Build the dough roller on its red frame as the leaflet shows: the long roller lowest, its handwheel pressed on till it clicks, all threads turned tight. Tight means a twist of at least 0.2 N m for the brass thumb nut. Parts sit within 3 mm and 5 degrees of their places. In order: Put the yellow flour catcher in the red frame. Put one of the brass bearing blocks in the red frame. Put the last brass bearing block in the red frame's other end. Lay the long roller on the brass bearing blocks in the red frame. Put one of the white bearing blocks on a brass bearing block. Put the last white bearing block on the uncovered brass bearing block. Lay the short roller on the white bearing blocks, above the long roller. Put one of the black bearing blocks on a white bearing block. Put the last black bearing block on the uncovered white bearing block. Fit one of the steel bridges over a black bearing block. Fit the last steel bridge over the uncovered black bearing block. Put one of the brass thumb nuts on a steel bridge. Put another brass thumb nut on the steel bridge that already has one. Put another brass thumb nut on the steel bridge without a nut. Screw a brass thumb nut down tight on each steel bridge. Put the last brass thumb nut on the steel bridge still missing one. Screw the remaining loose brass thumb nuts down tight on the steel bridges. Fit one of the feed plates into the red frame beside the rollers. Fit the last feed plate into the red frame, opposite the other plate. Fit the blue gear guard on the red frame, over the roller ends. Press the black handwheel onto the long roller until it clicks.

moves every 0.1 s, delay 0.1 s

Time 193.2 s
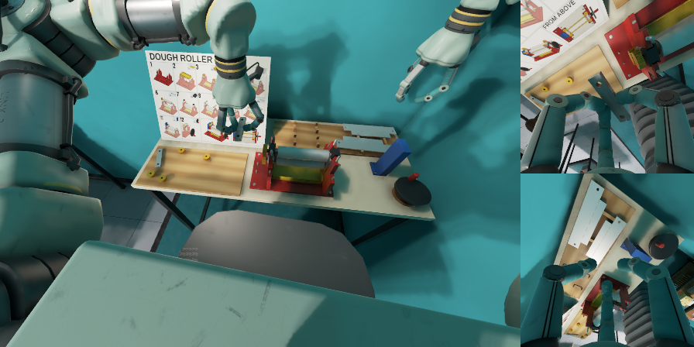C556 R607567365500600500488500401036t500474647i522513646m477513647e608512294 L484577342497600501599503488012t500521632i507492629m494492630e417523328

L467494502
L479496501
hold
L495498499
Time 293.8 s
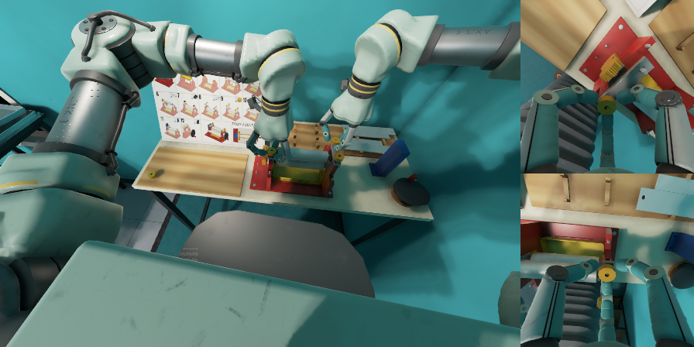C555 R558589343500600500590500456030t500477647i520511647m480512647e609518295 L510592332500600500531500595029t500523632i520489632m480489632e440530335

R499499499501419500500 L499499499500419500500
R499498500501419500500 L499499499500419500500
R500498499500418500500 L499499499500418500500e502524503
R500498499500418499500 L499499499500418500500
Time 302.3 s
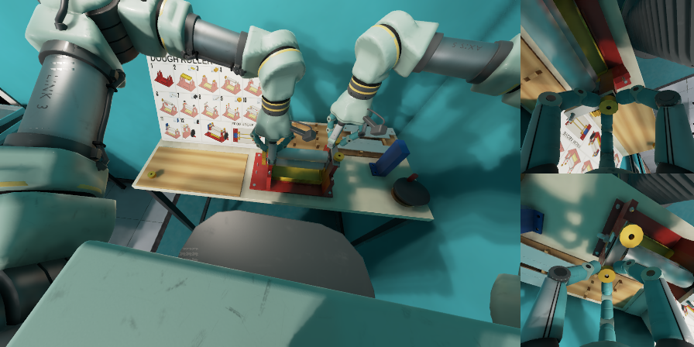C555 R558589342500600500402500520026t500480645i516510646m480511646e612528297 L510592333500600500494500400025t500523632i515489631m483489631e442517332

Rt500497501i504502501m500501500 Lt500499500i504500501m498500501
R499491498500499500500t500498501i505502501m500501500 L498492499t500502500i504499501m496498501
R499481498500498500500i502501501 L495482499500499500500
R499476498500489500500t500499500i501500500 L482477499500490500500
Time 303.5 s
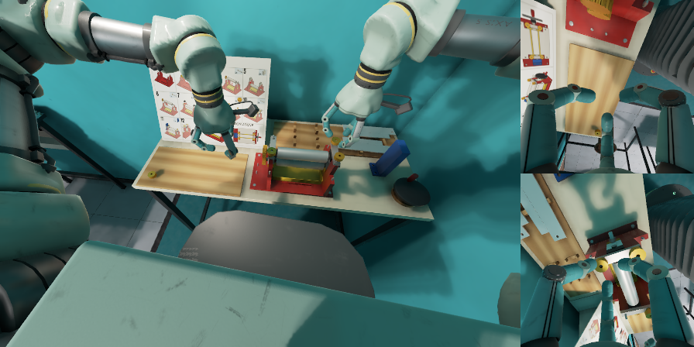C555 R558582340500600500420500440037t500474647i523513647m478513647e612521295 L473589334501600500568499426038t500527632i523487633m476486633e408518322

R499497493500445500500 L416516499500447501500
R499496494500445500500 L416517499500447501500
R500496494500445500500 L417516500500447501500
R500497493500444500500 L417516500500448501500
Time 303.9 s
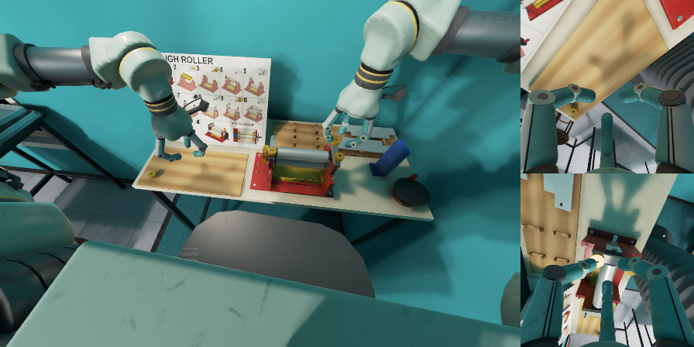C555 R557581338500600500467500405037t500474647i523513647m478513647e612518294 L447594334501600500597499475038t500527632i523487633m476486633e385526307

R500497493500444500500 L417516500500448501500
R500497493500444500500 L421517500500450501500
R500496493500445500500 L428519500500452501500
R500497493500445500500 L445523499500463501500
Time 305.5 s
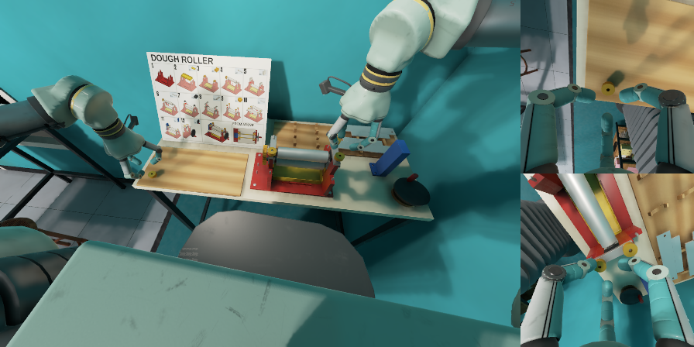C555 R556578331500600500588500547037t500474647i523513647m478513647e613511290 L409611335500600500584500554038t500527632i523487633m476486633e365544280

R500497493500444500500
R500497493500444500500
R500497493500444500500
R500497493500446500500
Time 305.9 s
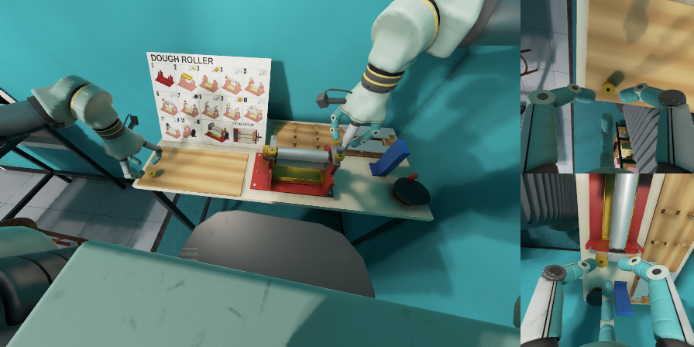C555 R556578330500600500547500588037t500474647i523513647m478513647e613510289 L409611335500600500584500554038t500527632i523487633m476486633e365544280

R500497494500449500500
R500498495500455500500
R501500496500464500500
R501504496500475500500
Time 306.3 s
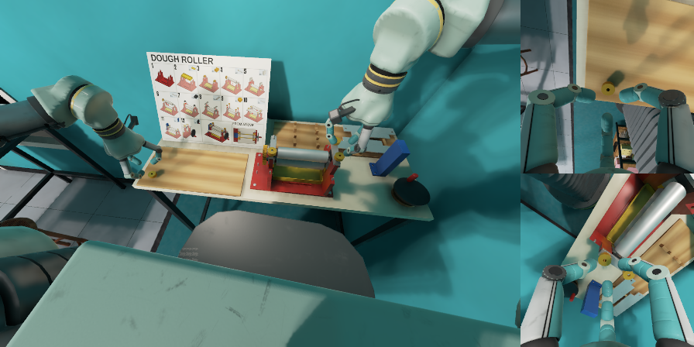C555 R556577328500600500495500600037t500474647i523513647m478513647e613509288 L409611335500600500584500554038t500527632i523487633m476486633e365544280

R501508497500486500500
R501508498
hold
hold
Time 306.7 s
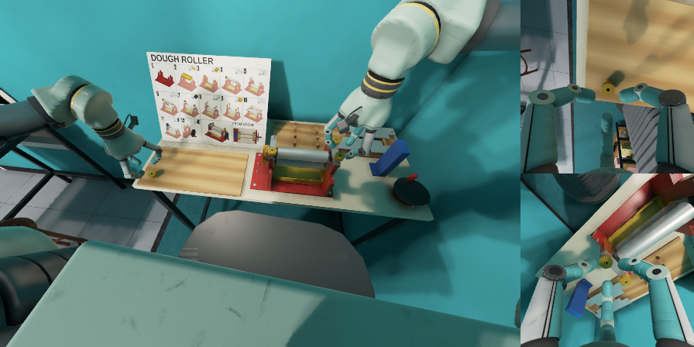C555 R556579328500600500478500598037t500474647i523513647m478513647e614509288 L409611335500600500584500554038t500527632i523487633m476486633e365544280

hold
R500499498
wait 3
R501499499
hold
R502499499
R503499499 L502498499
hold
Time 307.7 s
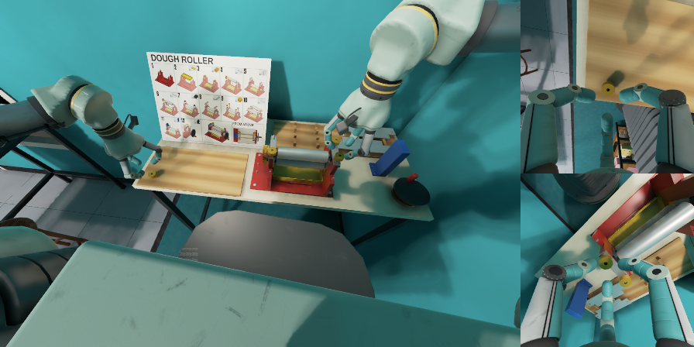C555 R556580328500600500478500598037t500474647i523513647m478513647e614510288 L409611335500600500584500554038t500527632i523487633m476486633e365544280

R502499499
hold
hold
L501509498
L501519497
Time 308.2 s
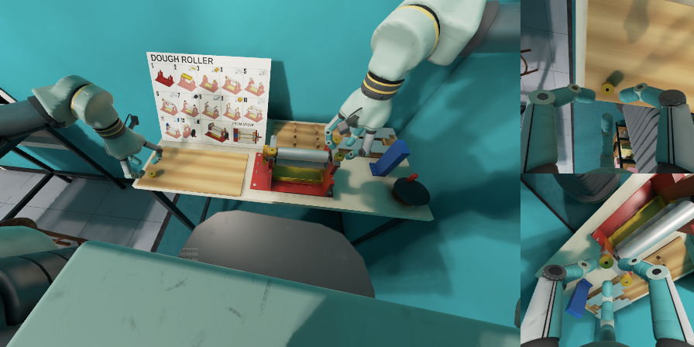C555 R556580328500600500478500598037t500474647i523513647m478513647e614510288 L409611335500600500584500554038t500527632i523487633m476486633e365543281

L501528496500499500500
L500530497e503502505
L500525498
L500518499
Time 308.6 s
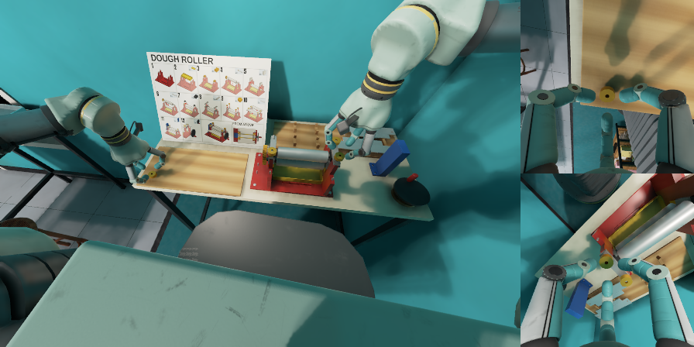C555 R556580328500600500478500598037t500474647i523513647m478513647e614510288 L410618335500600500584500555038t500527632i523487633m476486633e365545281

L501510499
hold
hold
Lt500494500i496502500m504502500
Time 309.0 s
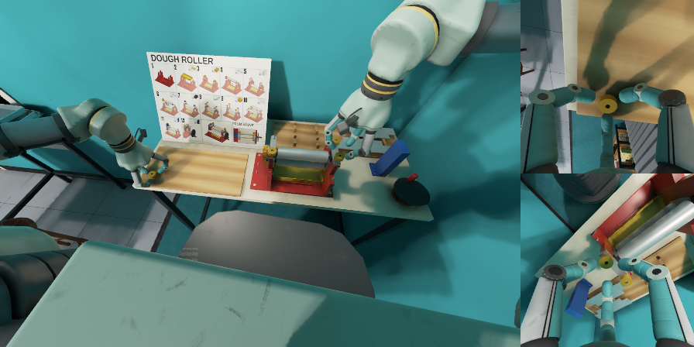C555 R556580328500600500478500598037t500474647i523513647m478513647e614510288 L409623335500600500584500555038t500527632i523487633m476486633e366545282

Lm504503500
Lt500495500i496503500m504503500
Lt500497500i496503500m504503500
Lt500498500i496503500m505502500
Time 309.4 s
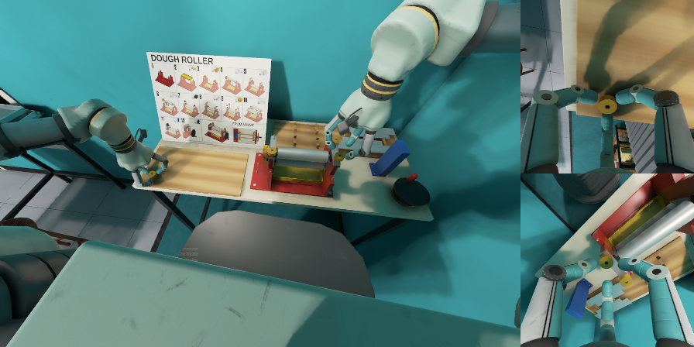C555 R556580328500600500478500598037t500474647i523513647m478513647e614510288 L410623335500600500584500555029t500522632i519489633m480489633e366545282

Lt500497500i495502500m505502500
Lt500496500i495502500m505502500
Lt500500499i498501499m502501499
Lt500499498i496502497m504503497
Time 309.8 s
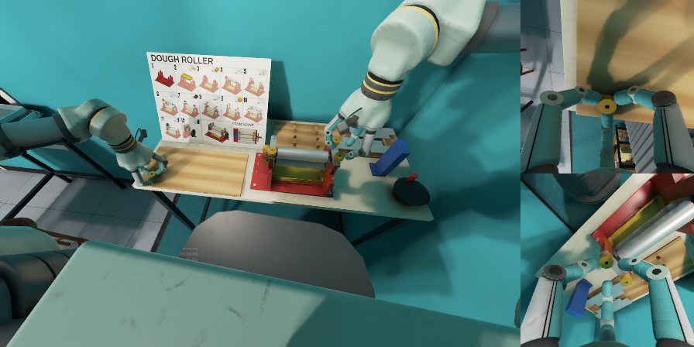C555 R556580328500600500478500598037t500474647i523513647m478513647e614510288 L410623335500600500584500555021t500519633i516491634m484490634e366545282

Lt500497497i493504495m507504495
Lt500495497i493504495m508504495
Lm507503495
Lt500496498
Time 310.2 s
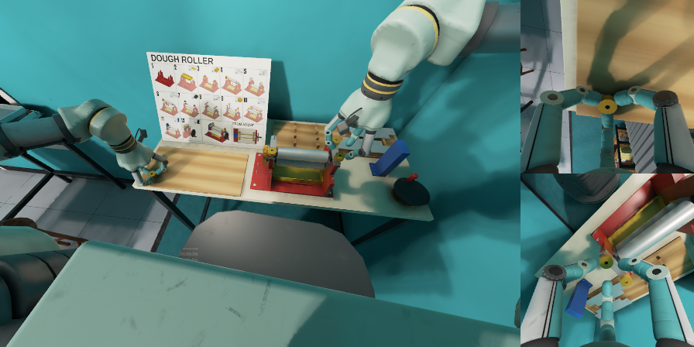C555 R556580328500600500478500598037t500474647i523513647m478513647e614510288 L410623335500600500584500555020t500519632i515492632m484491632e366545282

hold
Lm506503496
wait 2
L503488499500499500500
L508478500500495500500
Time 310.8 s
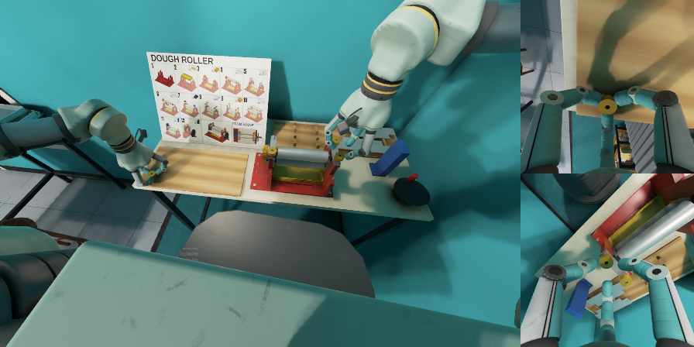C555 R556580328500600500478500598037t500474647i523513647m478513647e614510288 L410623335500600500584500555020t500519632i516492632m484491632e366545282

L523471502500483500500
L539471505500470500500
L554472506500458500500
L562473507500451500500
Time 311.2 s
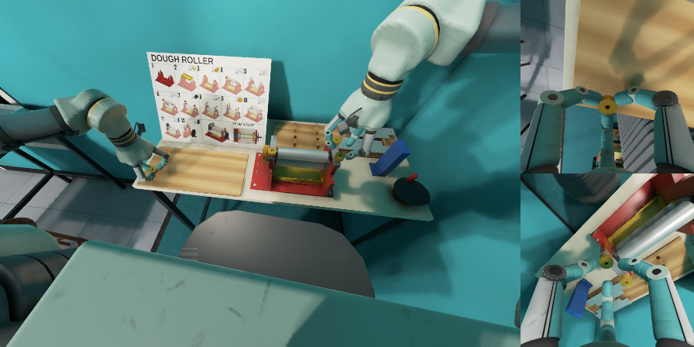C555 R556580328500600500478500598037t500474647i523513647m478513647e614510288 L415617335500600500576500565020t500519632i516492632m484491632e367543285

L566473508500447500500e534482551
Re497497501 L567473508500446500500
L568473508500445500500
L568473507500445500500
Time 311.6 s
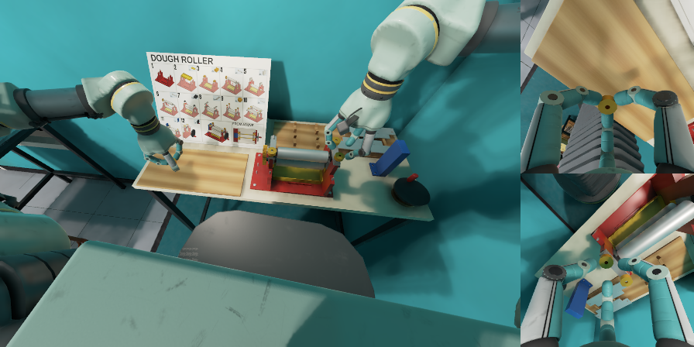C555 R556580328500600500478500598037t500474647i523513647m478513647e614510288 L434609338500600500532500595020t500519632i515492632m484491632e376538299

L568473507499445500500
L568473507499445499500
L568473508500445499500
L569473507500445500500
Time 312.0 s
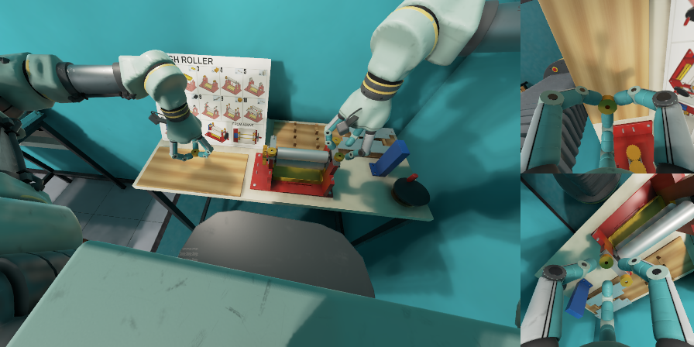C555 R556580328500600500478500598037t500474647i523513647m478513647e613509288 L455601341500600500474500596020t500519632i515492632m484491632e390534314

L569473508500445500500
L568473507500446500500
L568473508500446500500
L567473507500446500500e564491524
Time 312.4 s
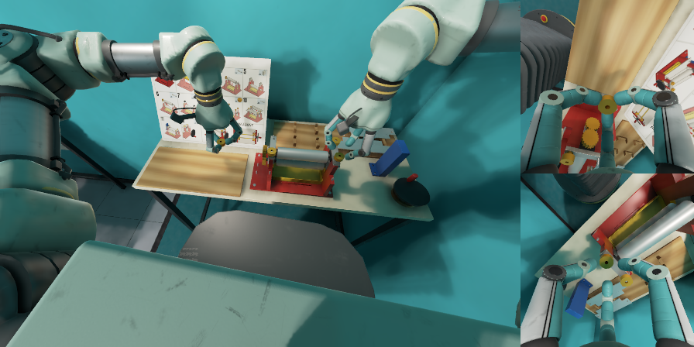C555 R556580328500600500478500598037t500474647i523513647m478513647e613509288 L476593344500600499425500566020t500519632i515492632m484491632e408532326

L567473508500446500500
L565474507500447500500
L560476506500451500500
L551481505500458500500
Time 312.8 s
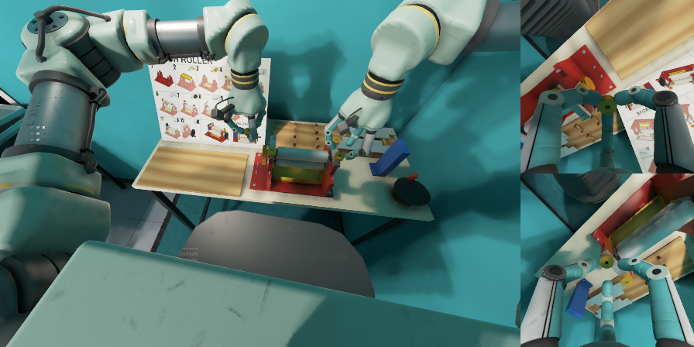C555 R556580327500600500478500598037t500474647i523513647m478513647e613509287 L497585346500600499401500514020t500519632i515492632m484491632e428528333

L538489504500468499500
L525498502501478499500
L514508501
L507513500501494500500
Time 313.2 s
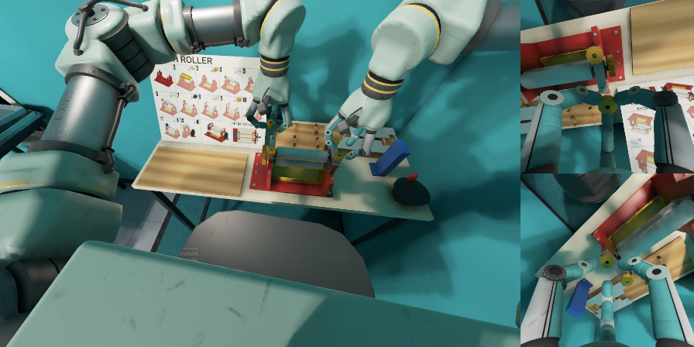C555 R556580327500600500478500598037t500474647i523513647m478513647e613509287 L510580348500600499403500474020t500519632i515492632m484491632e441527335

L502515500
L500513499
L499508499500500499500
hold
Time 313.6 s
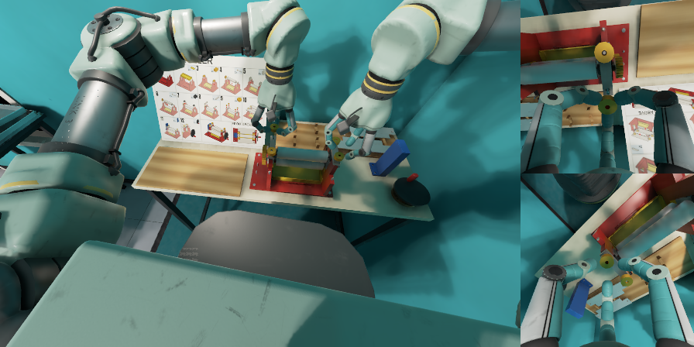C555 R556580327500600500478500598037t500474647i523513647m478513647e613509287 L513585348500600499405500469020t500519632i515492632m484491632e443531336

L499500499
hold
Li493503495m506503497
hold
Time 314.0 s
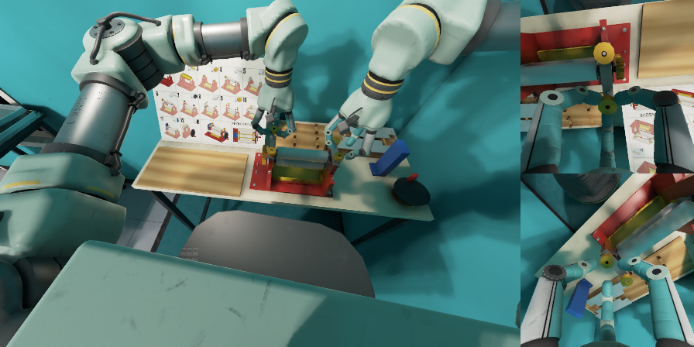C555 R556580327500600500478500598037t500474647i523513647m478513647e613509287 L513586348501600499405501469020t500519632i515492632m484491632e443532336

hold
hold
hold
L498499499
hold
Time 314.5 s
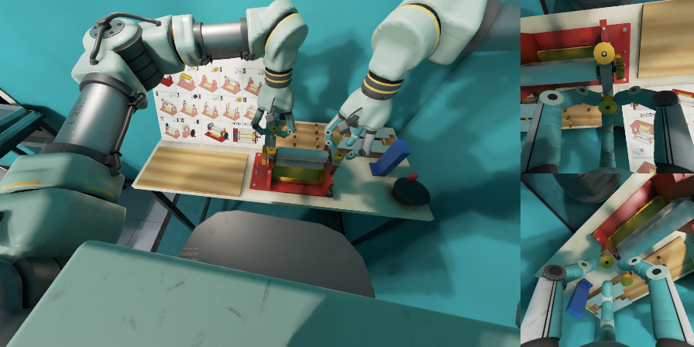C555 R556580327500600500478500598037t500474647i523513647m478513647e613509287 L512586348501600499405501469020t500519632i515492631m484492632e443532336

hold
hold
hold
R499500499 L499500499500500501500
R499502498 L499502498
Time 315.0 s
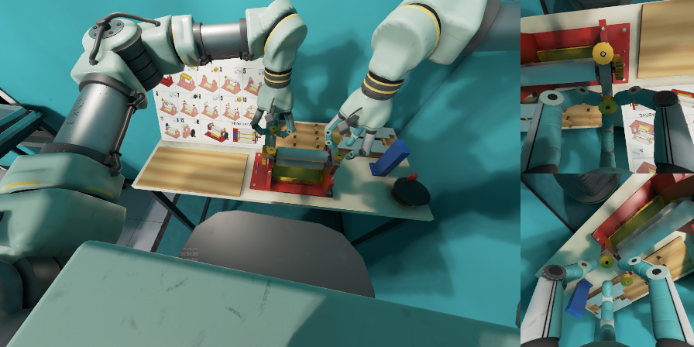C555 R556580327500600500478500598037t500474647i523513647m478513647e613509287 L512586348501600499405501469020t500519632i515492631m484492632e443532336

R499504498 L499504498
R499505498 L499505498
R499506498 L499506499
R499506498 L499506499
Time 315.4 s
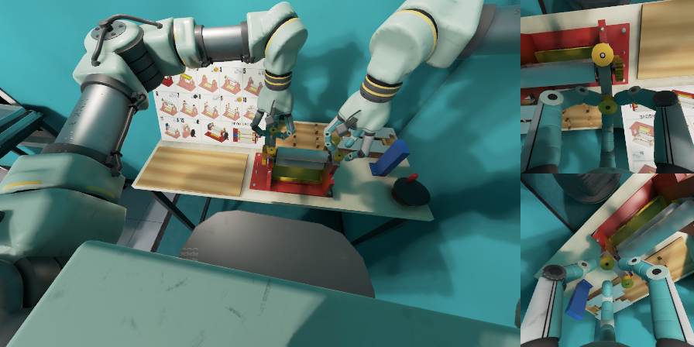C555 R556581327500600500478500598037t500474647i523513647m478513647e613509288 L512588348500600499405500469020t500519632i515492631m484492632e443532336

R499506498 L499506499
R500505498 L499506499
R500505499
R500506499 L499502499i494503497
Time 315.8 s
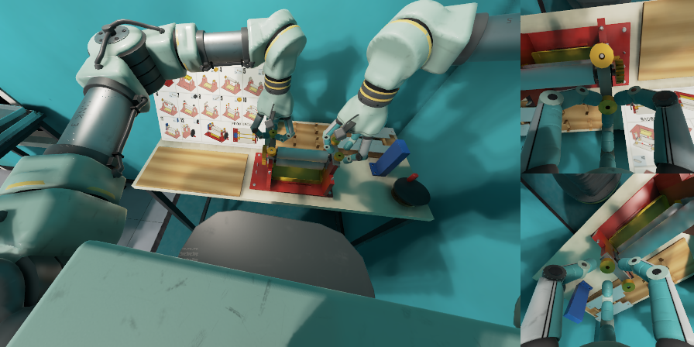C555 R556583327500600500478500598037t500474647i523513647m478513647e613511288 L512590348500600499405500469020t500519632i515492631m484492632e443534336

R499506499
R499506499
R499506499 L499499498
R499505499
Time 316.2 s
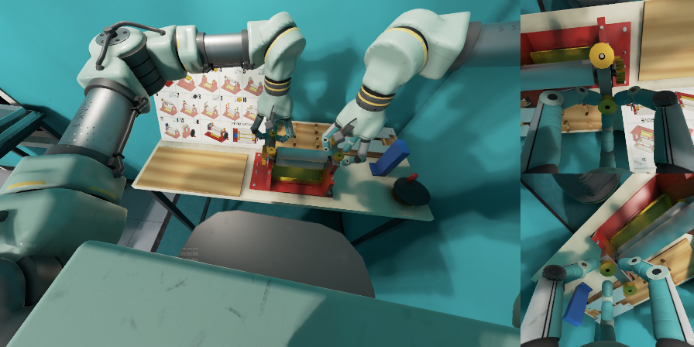C555 R556585327500600500478500598037t500474647i523513647m478513647e613512289 L512591348500600499405500469020t500519632i515492632m484491632e443535336

R499504499
Lm506504496
hold
hold
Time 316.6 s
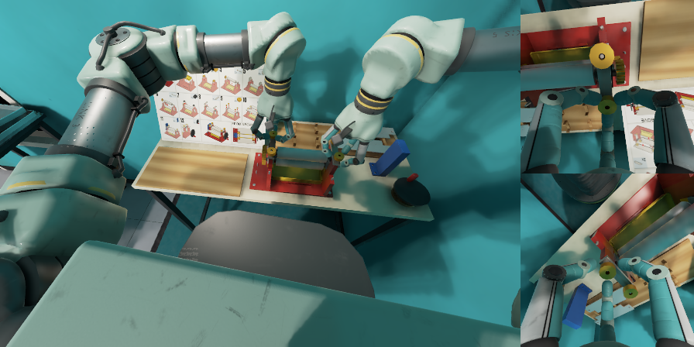C556 R556587327500600500478500598037t500474647i523513647m478513647e613513289 L512591348500600499405500469020t500519632i515492632m484491632e443535336

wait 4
R497499498
hold
hold
hold
R499498499
hold
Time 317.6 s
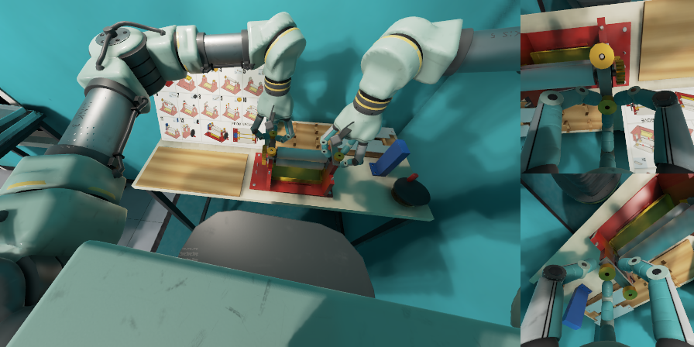C556 R556587327500600500478500598037t500474647i523513647m478513647e613513289 L512591348500600499405500469020t500519632i515492632m484491632e443535336

hold
Rt500505500i496497500m504497500 Lt500494496i491505494m509505494
Li490506494m510505494
Rt500505500i496497500m504497500
Rt500505500i495498500m505498500
Rt500505500i495498500m505498500
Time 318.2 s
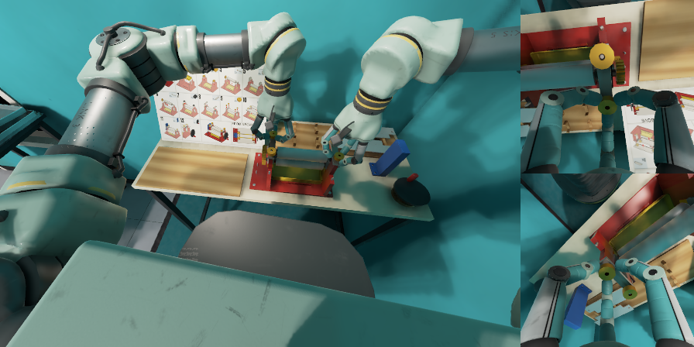C556 R556587327500600500478500598027t500479647i519511647m482510647e613513289 L512591348500600499405500469020t500518631i515492632m484491632e443535336

Rt500501500i495498500m505498500
Rt500502499i499499499m501499499
Rt500506497i493496496m507496496
Rt500512495i487493493m513492493
Rt500515494i484491491m517490491
R499499499500505500500t500514494 L499498499501505500500
R499499499500516500500t500513494 L499498499501517500500
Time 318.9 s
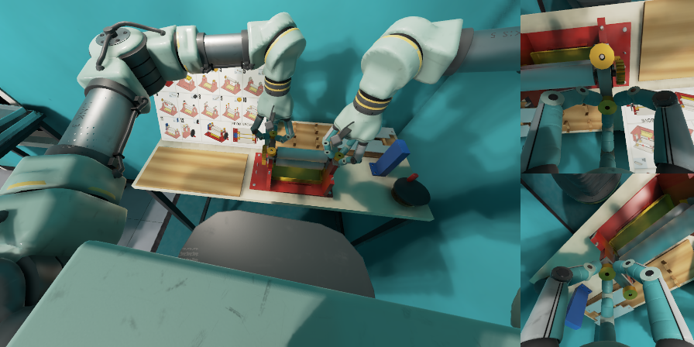C556 R556587327500600500478500598020t500482646i515509646m485509646e613513289 L512591348500600499405500469020t500518631i515492632m484491632e443535336

R499499499500533500500m516490491 L499498500501534500500
R499499499500552500500 L499499500500553500500
R499499499500567500500 L499499500500567500500
R499499499500575500500 L499499499500575500500
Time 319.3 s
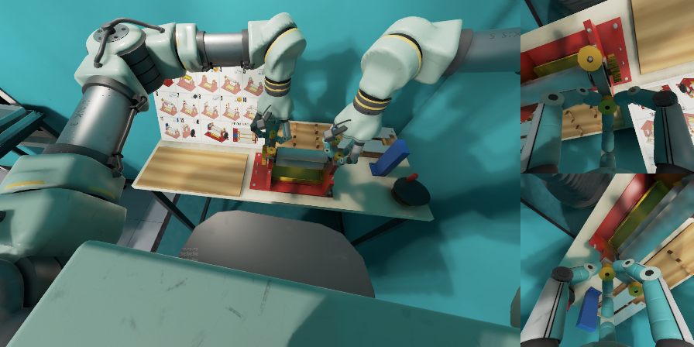C555 R556587327500600500505500600019t500483646i516508646m485509646e613514290 L512591348500600500400500496020t500518631i515492632m484492632e443533336

R499499499500578500500 L499498499500579500500
R499499499500579500500 L499499499500580500500
R499499499500580500500 L499499499500580500500
R499499499500580500500i484493492m515489491 L499499499500580500500
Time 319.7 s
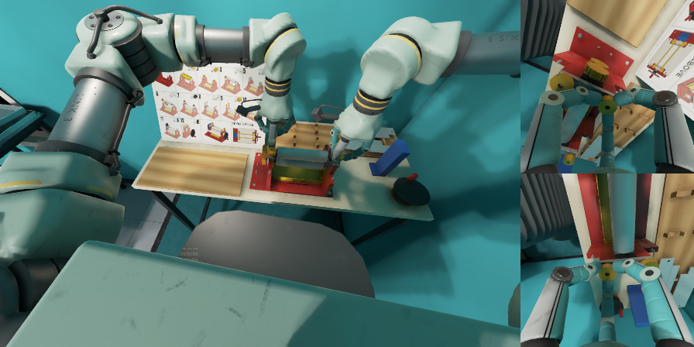C555 R556587327500600500576500565019t500483646i516508646m485510646e614516290 L512591348500600500429500570020t500519631i515492632m484492632e443529335

R499499499501580500500 L499499499500580500500
R499499499500579500500 L499498499500581500500
R499499498500579500500 L499499499500581500500
R499499498500579500500e500507503 L499499499500581500500
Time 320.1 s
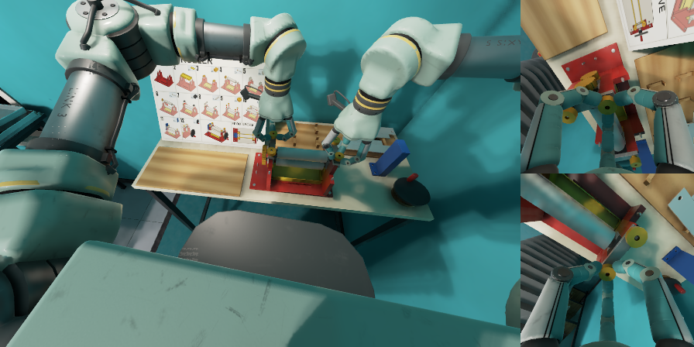C555 R556587327500600500599500486019t500483646i515509646m485510646e615519291 L512591348500600500507500600020t500519631i515492632m484492632e443525335

R499499498500580500500 L500499499500580500500
R499499498500580500500 L500499499500580500500t500494497i491506493m511504494
R499499498500580500500i483493491m515488491 L499499499500580500500
R498499499500580500500 L499499499500580500500
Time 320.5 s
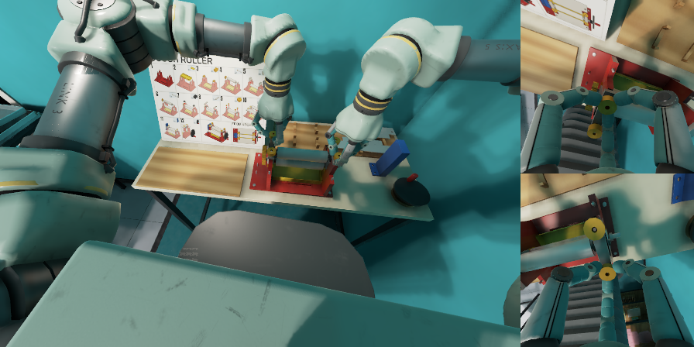C555 R556587327500600500554500416019t500483646i516508646m485509646e616521291 L512591348500600500580500560020t500519631i515492632m484492632e444522334

R498499499500580500500 L499499499500581500500
R498499499500579500500 L499499499500581500500
R498499499500579500500 L499498499500581500500
R498499499500579500500 L499499499500580500500
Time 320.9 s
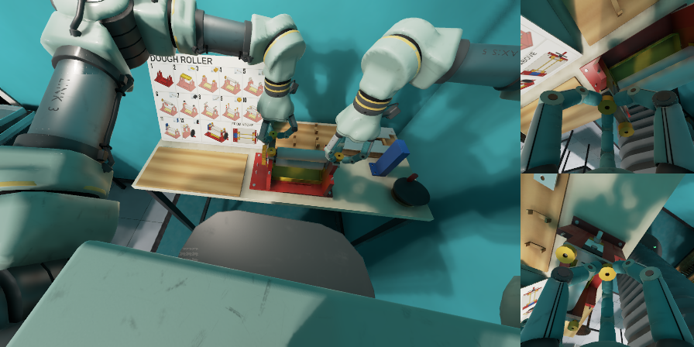C555 R556587327500600500472500404019t500483646i515509646m485509646e616525292 L512591348500600500597500478019t500518631i515492632m485492632e444519333

R498499499500580500500 L499499499499580500500
R498499499500580500500 L499499499499580500500
R498499499500580500500 L499499499500580500500
R498499499500579500500 L499499499500580500500
